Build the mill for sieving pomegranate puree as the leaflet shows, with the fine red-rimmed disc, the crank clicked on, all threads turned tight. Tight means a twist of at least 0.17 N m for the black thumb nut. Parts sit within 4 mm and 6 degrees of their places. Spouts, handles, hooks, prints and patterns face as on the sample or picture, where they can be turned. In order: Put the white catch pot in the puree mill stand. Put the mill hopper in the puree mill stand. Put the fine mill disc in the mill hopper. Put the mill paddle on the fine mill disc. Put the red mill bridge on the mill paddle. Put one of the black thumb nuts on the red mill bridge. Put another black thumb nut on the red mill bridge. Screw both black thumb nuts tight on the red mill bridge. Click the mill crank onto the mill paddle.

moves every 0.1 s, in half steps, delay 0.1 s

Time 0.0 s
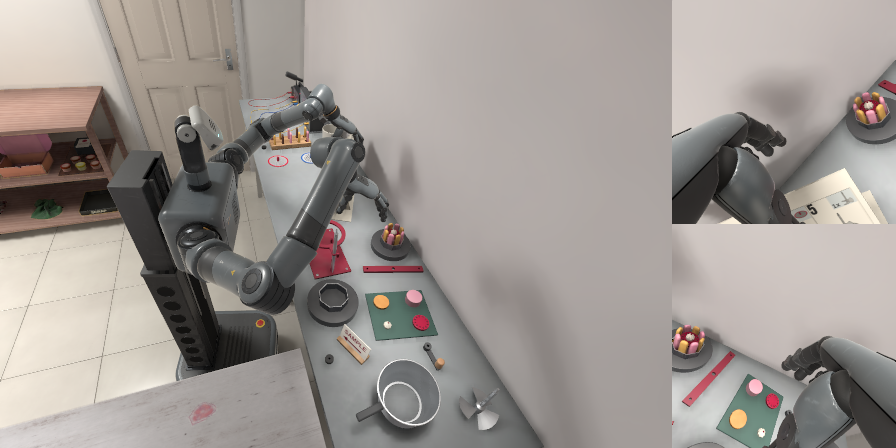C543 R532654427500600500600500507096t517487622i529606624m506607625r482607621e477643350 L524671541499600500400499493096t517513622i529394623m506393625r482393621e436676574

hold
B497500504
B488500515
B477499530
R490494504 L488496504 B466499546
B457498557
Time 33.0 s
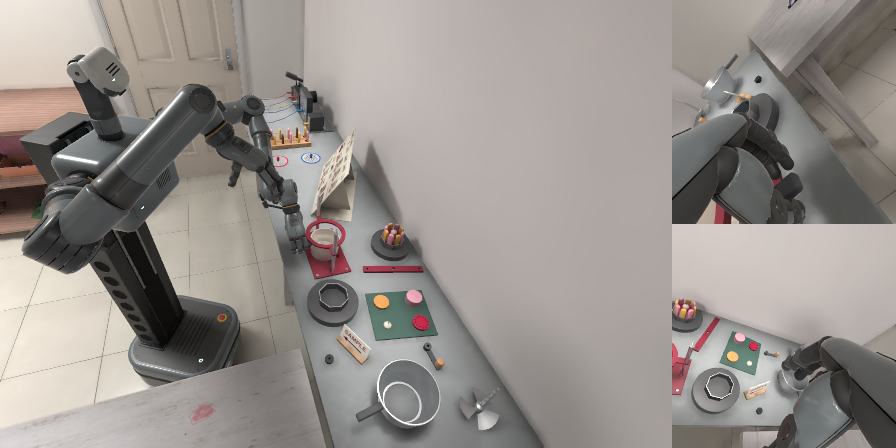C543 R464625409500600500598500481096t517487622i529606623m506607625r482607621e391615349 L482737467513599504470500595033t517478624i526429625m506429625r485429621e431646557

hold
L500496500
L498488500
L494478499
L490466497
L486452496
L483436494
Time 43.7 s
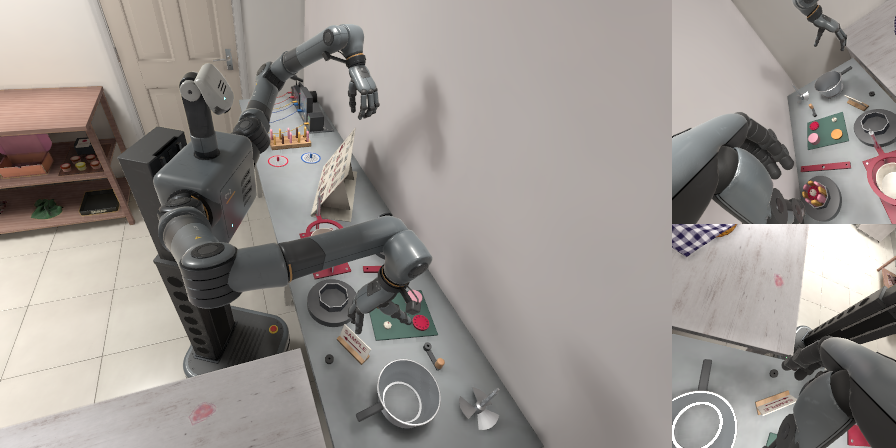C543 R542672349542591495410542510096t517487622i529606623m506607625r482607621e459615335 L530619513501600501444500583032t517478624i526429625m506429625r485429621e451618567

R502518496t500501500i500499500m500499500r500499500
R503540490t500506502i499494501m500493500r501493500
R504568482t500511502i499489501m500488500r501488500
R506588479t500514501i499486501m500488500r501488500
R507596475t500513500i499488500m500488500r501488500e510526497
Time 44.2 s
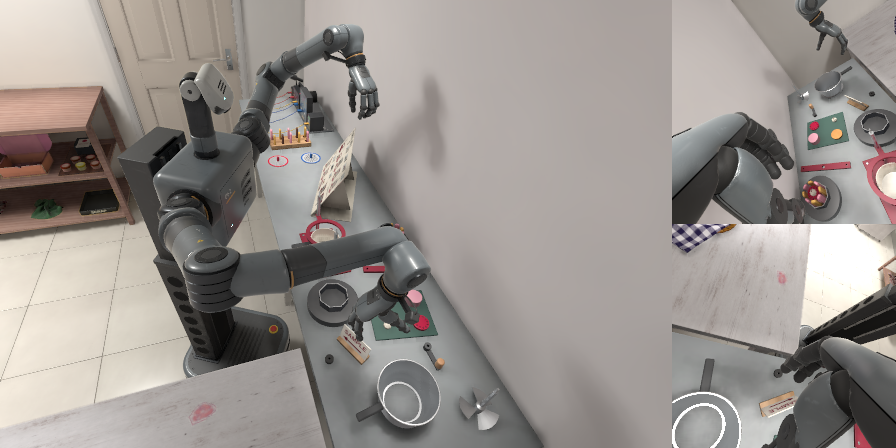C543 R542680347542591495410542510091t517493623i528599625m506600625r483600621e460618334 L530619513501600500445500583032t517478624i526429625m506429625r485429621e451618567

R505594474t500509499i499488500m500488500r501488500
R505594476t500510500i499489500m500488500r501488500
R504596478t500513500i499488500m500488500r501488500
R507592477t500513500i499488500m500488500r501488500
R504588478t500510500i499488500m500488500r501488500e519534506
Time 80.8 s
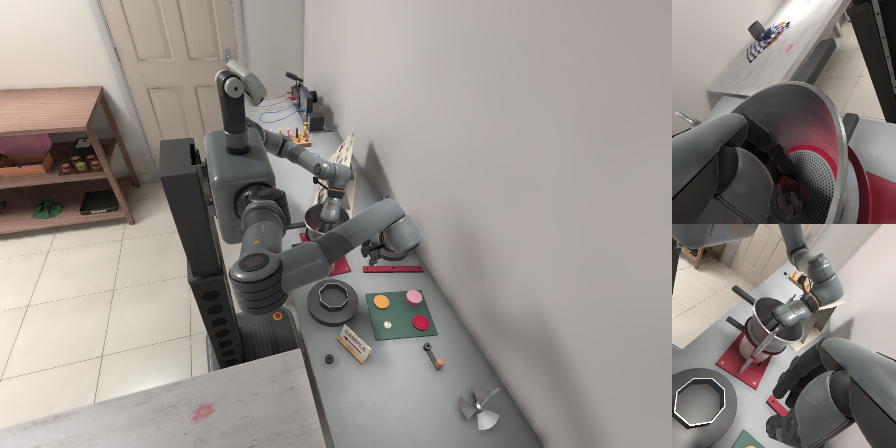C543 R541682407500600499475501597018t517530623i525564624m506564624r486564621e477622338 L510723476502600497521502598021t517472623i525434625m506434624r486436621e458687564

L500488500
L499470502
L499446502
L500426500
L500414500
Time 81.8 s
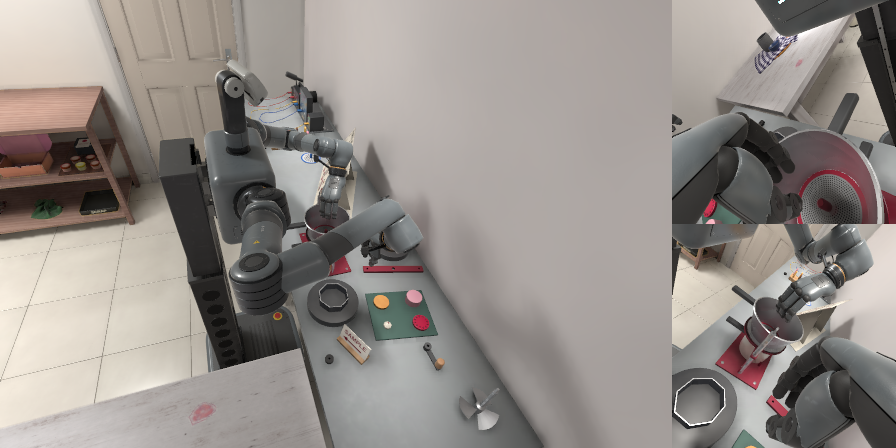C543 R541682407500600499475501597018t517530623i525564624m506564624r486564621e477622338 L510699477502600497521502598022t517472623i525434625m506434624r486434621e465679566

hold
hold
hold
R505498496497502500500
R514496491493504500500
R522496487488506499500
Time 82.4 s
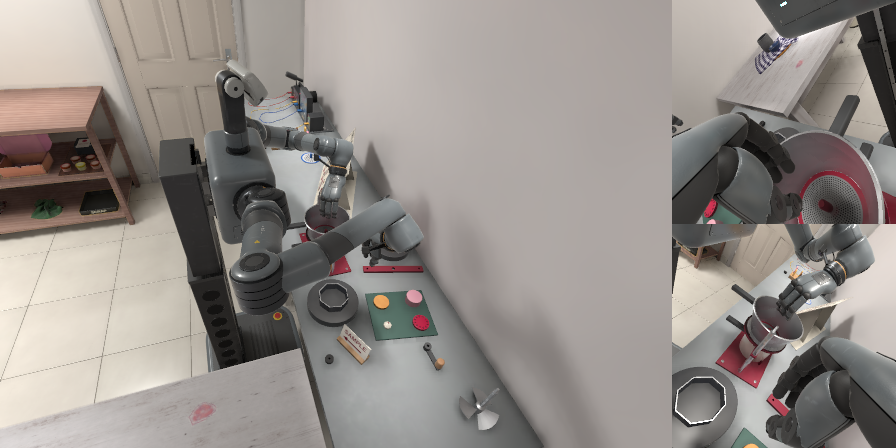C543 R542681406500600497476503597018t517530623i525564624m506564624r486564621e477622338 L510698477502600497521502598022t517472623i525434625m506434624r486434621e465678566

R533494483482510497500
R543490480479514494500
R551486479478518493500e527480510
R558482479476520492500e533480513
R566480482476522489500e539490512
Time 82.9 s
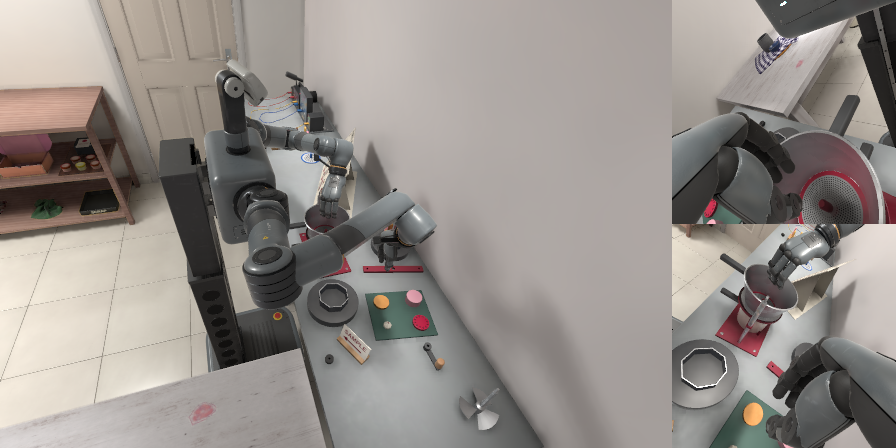C543 R553679400502598479489521597018t517530623i525564624m506564624r486564621e483620339 L510698477502600497521502598022t517472623i525434625m506434624r486434621e465678566

R574474488476524485500e543496513
R576472495479528484500
R580470500483532482500
R580470503490536480500e548514513
R580470503496538479500e544526511
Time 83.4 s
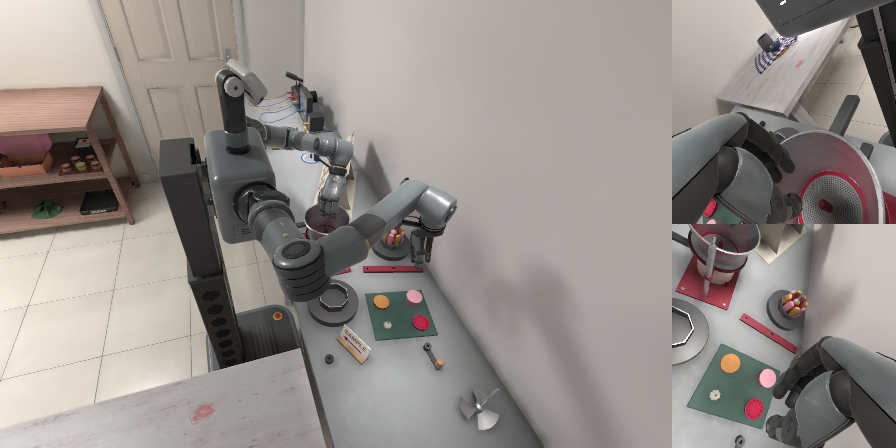C543 R574671398507591460519538590018t517530623i525564624m506564624r486564621e496619343 L510698477502600497521502598022t517472623i525434625m506434624r486434621e465678566

R579472502502542481500e541534509
R579474495507546480500e540544507
R575476487513550480500e532550504
R569482472516554482500e524556501
R561488456519556484500e514558498
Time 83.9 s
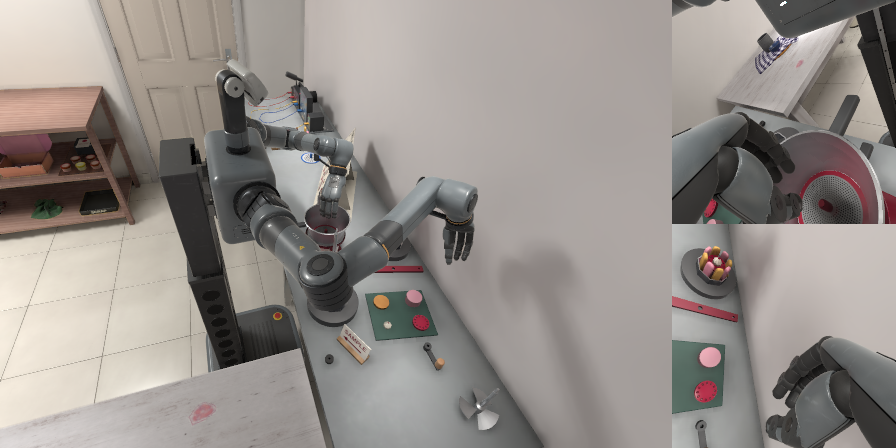C543 R595664396505593463561527575018t517530623i525564624m506564624r486564621e507629346 L510698477502600497521502598022t517472623i525434625m506434624r486434621e465678566

R556496439522558487500e504558495
R547500425524560488500e498558493 Le500496503
R538506413523560490500e494556491
R526514402522558491500e487554490 L500500500e500496500
R517520398520556493500e480552490
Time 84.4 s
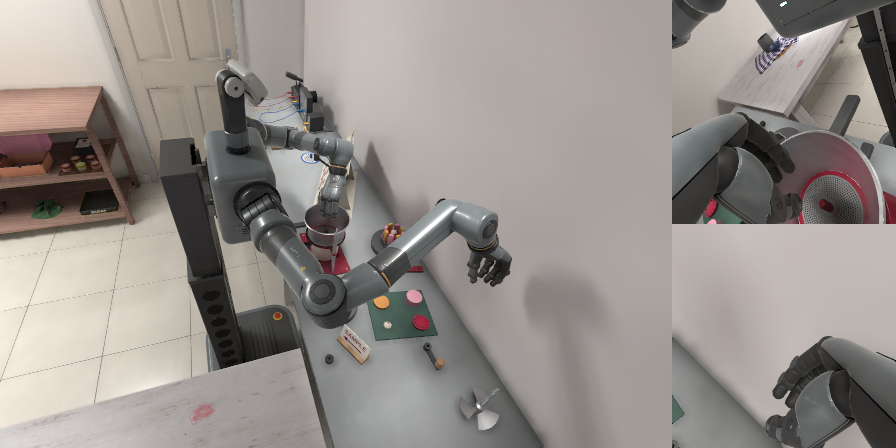C543 R608665377500598483594506533018t517530623i525564624m506564624r486564621e508645345 L510698477502600497521502598022t517472623i525434625m506434624r486434621e465678566

R508520400516552495500e483544492
R500520407512546497500e480536493
R495520416511538498500e482530494
R493518432510530497500e485520494
R492514451506524499500e488516496
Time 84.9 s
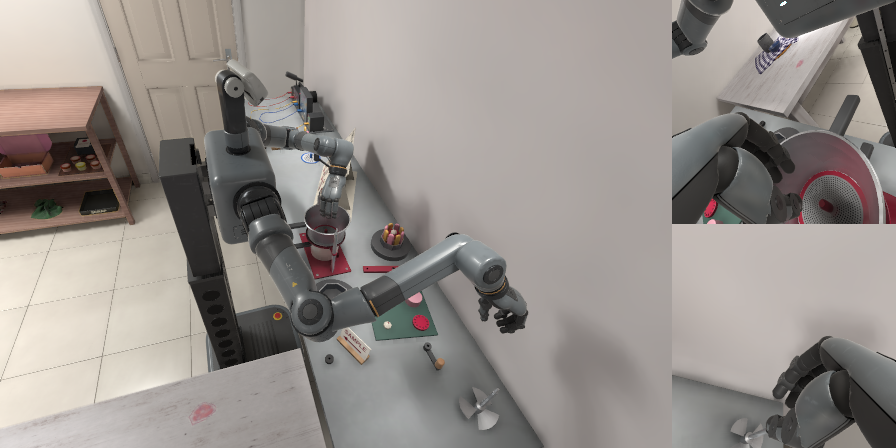C543 R609670352499600498599500490018t517530623i525564624m506564624r486564621e503657343 L510698477502600497521502598022t517472623i525434625m506434624r486434621e465678566

R494508471503514500500
R497502488
hold
hold
hold
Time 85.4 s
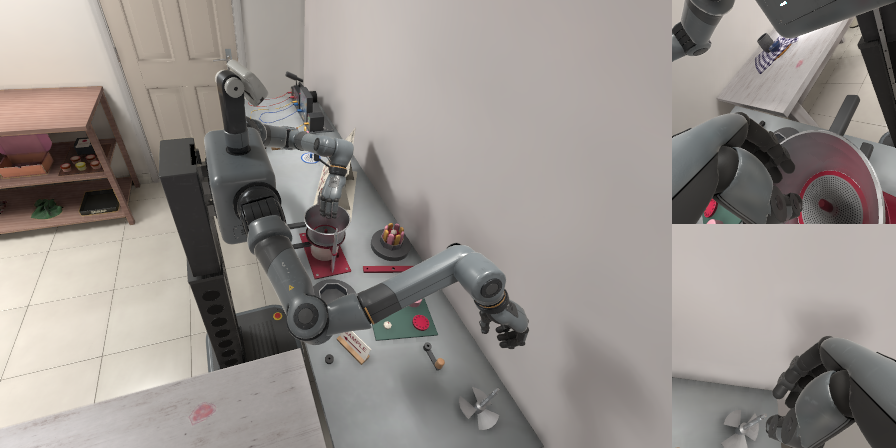C543 R608672346500600500598500481018t517530623i525564624m506564624r486564621e501659342 L510698477502600497521502598022t517472623i525434625m506434624r486434621e465678566

R509518492t500498500i500502500m500502500r500501500 L502494517500492500500
R519540482500502500500r500502500 L506488535500484500500
R530564473 L509482557500476500500
R538582466 L512476577500468500500
R540590460 L512472584500464500500
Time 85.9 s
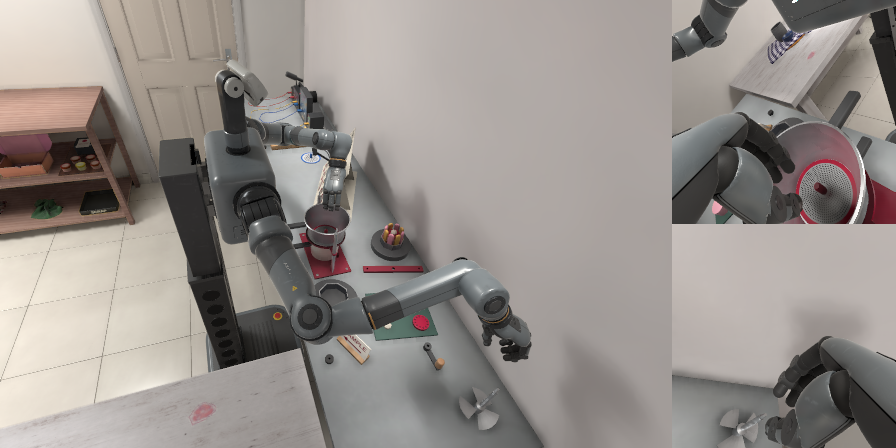C543 R613682342499600500598501480021t517528623i525566624m506566624r486566621e503661343 L512695486502600498507502600022t517472623i525434625m506434624r486434621e459676570

R541590459498502499500 L512472584502464501500
R540588460 L508472582502466501500
R538584463 L507470583502466501500
R525566476498500499500 L504470584502466501500
R511546488 L502472584500464500500
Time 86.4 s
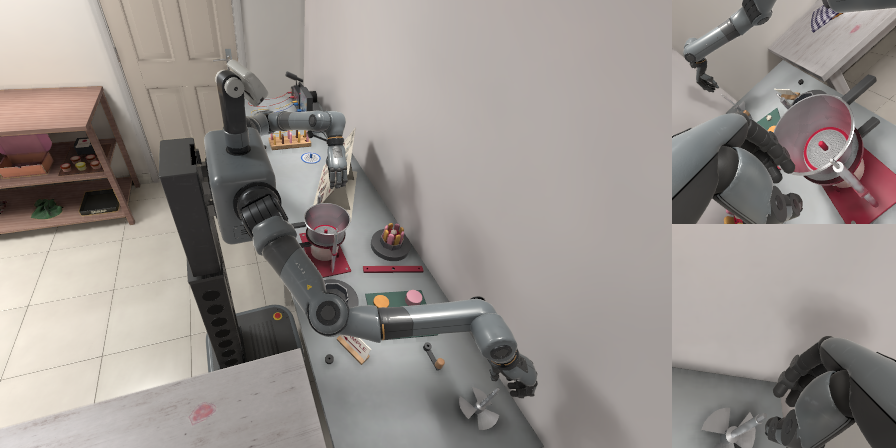C543 R623706331499600500598501480022t517528623i525566624m506566624r486566621e511667351 L514687510502600499473501596022t517472623i525434625m506434624r486434621e441668579

R502524497 L497472583499464502500
L496474582500466503500
L493486585502466501500e441488498
L490502586502466501500
L483516585502464501500
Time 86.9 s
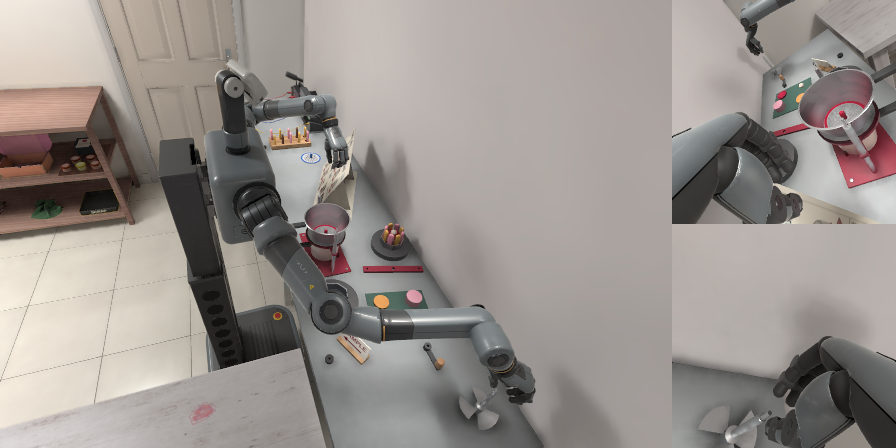C543 R624711331499600499598501480022t517528623i525566624m506566624r486566621e513669353 L513682533501600499443501582022t517472623i525434625m506434624r486434621e423662581

L477524583502464501500
L471530578500466500500
L468532576500466500500
L468534576502464501500
L470534573500466503500
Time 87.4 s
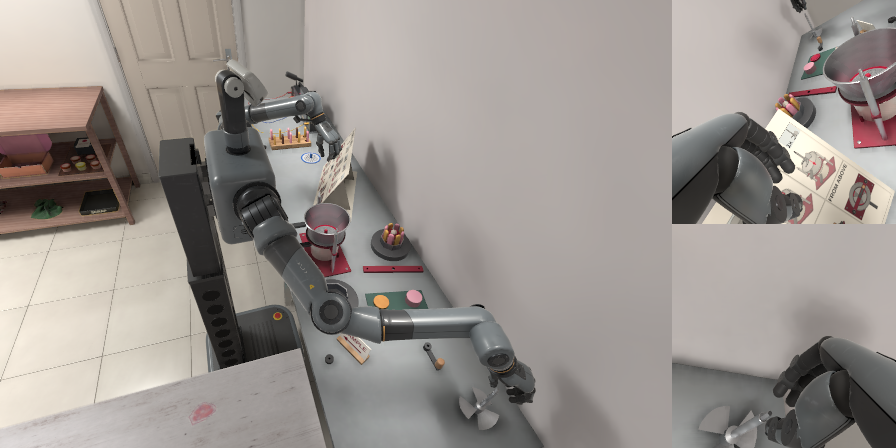C543 R624711331499600500598500480022t517528623i525566624m506566624r486566621e513669353 L506689555501600499419501558022t517472623i525434625m506434624r486434621e405667575

L475526556500474503500
L483518540502482501500
L492510521501490498500
L498504506500496500500
hold
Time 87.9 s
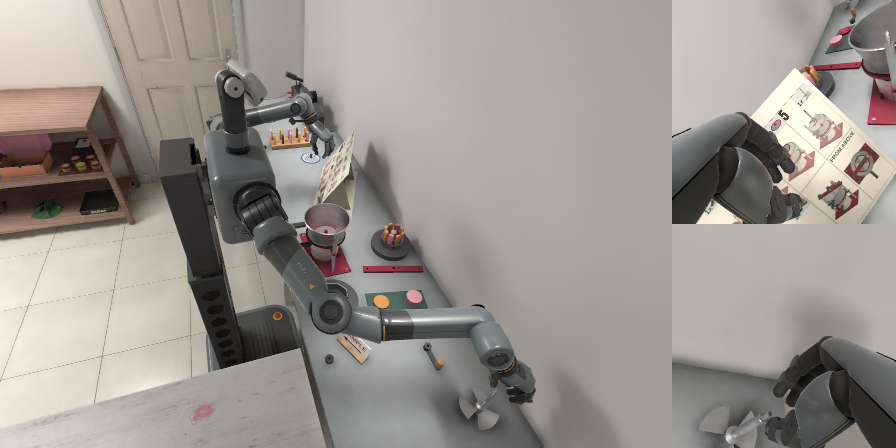C543 R624711331499600499598500480022t517528623i525566624m506566624r486566621e513669353 L500694567501600500409501542022t517472623i525434625m506434624r486434621e396672569

hold
R499506502
R499512502
R499520502
R500528500
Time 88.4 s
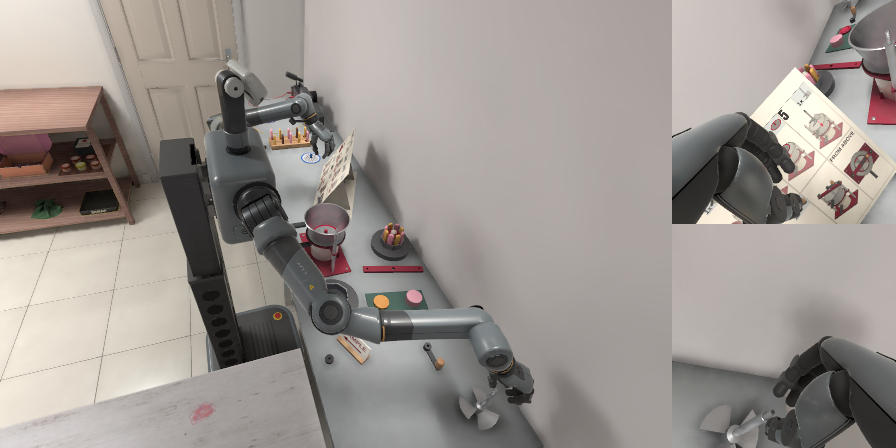C543 R624712331500600499598500480022t517528623i525566624m506566624r486566621e512670353 L500694567500600500409500542022t517472623i525434625m506434624r486434621e396671569

R500532500499500502500
R500530500
R500530500
R500530500
R500522500
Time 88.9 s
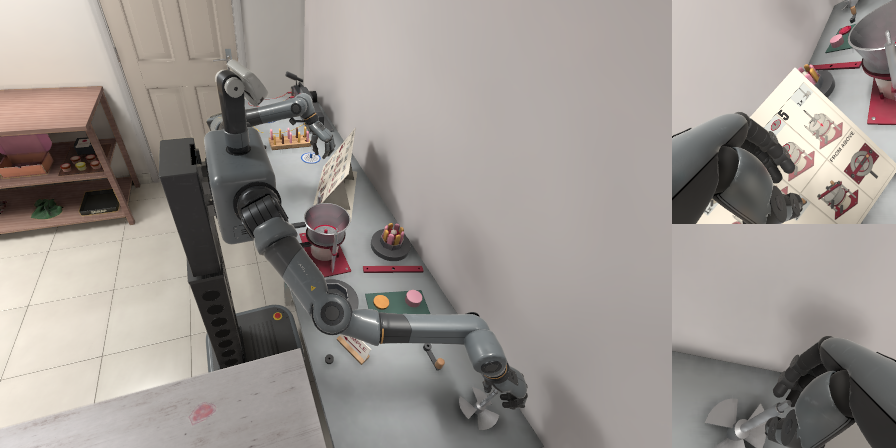C543 R623721331499600499598501480022t517528623i525566624m506566624r486566621e513673354 L501694567500600500409500542022t517472623i525434625m506434624r486434621e396671569

R500514500
R500508500
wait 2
Rt500503500i500498500m500498500r500497500
Rt500505500i500496500m500496500r500495500
Rt500505500i500496500
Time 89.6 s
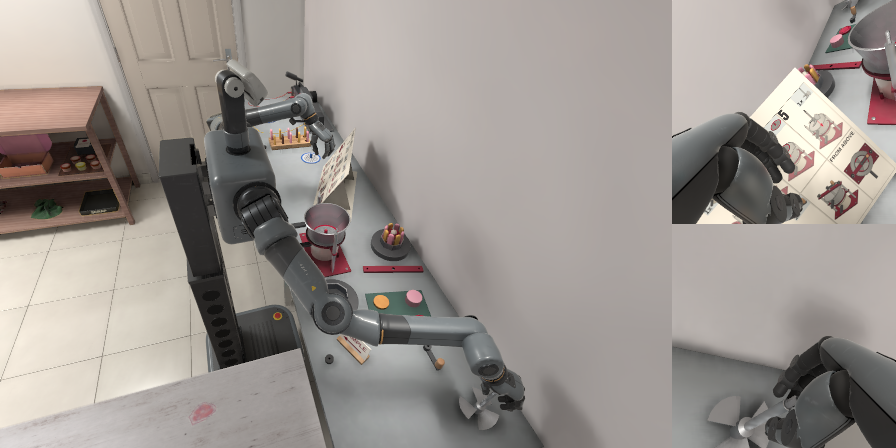C543 R624724331499600499598501480021t517528623i525565624m506565624r486566621e513674355 L500694567500600500409500542022t517472623i525434625m506434624r486434621e396671569

Rt500504500i500496500m500496500r500495500
Rt500504500i500496500m500496500r500495500
Rt500504500i500496500m500496500r500495500
Rt500504500i500495500m500496500r500495500
Rt499500500i500495500m500496500r500495500
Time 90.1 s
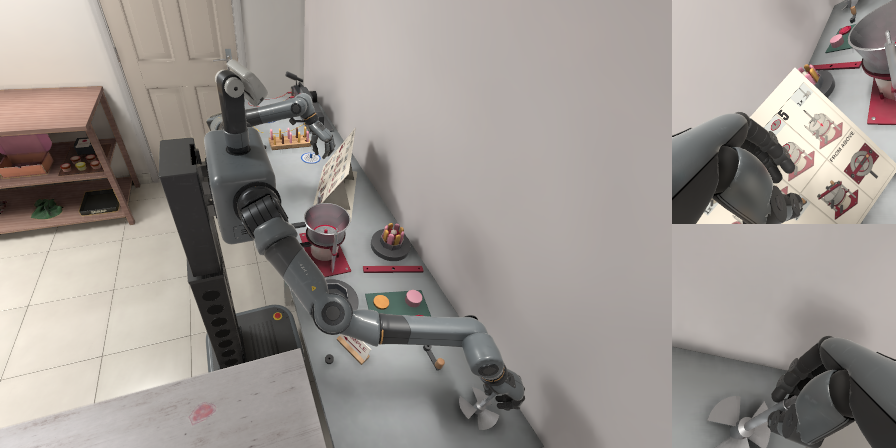C543 R624724331499600499598501480008t517535624i525559625m506559624r486558621e513674355 L500694567500600500409500542022t517472623i525434625m506434624r486434621e396671569

Rt500499500i500500499m500496500r500495500
Ri500501499m500495500
Rt501505499i500497499m500500499r500497500
Rt501512497i499492499m500499499
Rt501513496i499492498
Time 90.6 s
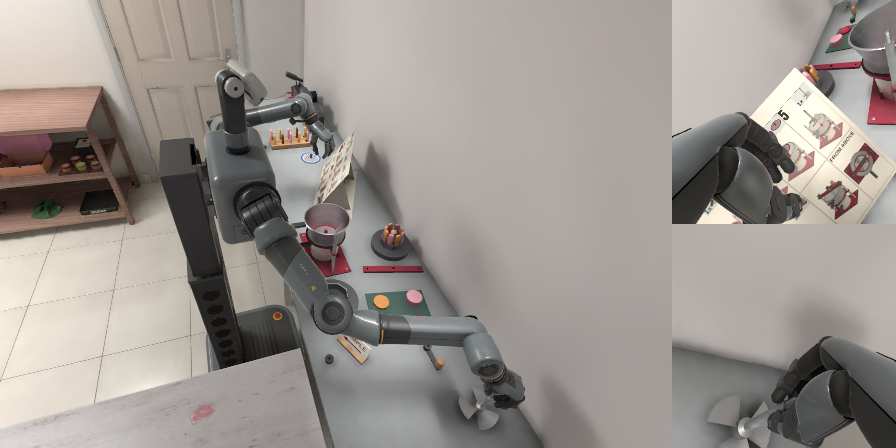C543 R624724331499600499598501480005t517534624i524558624m506555625r487551621e513674355 L500694567500600500409500542022t517472623i525434625m506434624r486434621e396671569

R498496499t501513495i499492497m500497498
R498488499t502513495i499491497m500496498
R500474500t502513496
R500462503t502513496i499490497m500495498
R499452502i499490496
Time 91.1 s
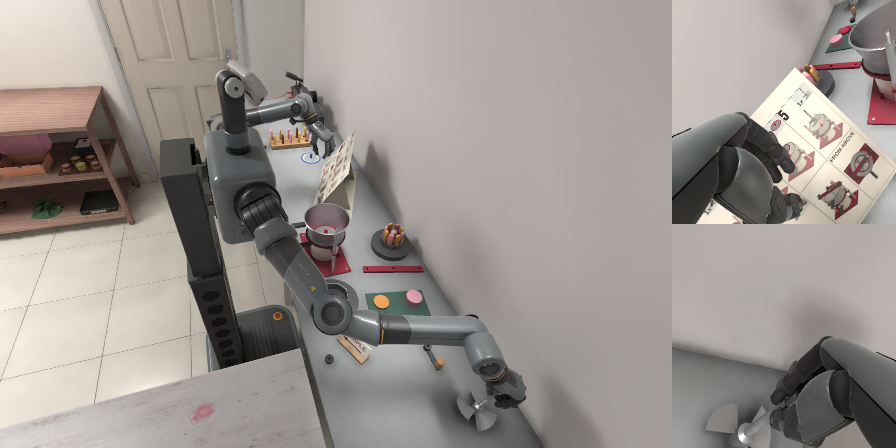C543 R624721331499600499598501480002t516537623i524556625m506556624r487550621e513673355 L501694567500600500409500542022t517472623i525434625m506434624r486434621e396671569

R500452500t503516495i499489496
R500462500t503518493i499488495
R500476500t503519493m500495497
R500488500
R500494500t503518493m500494497
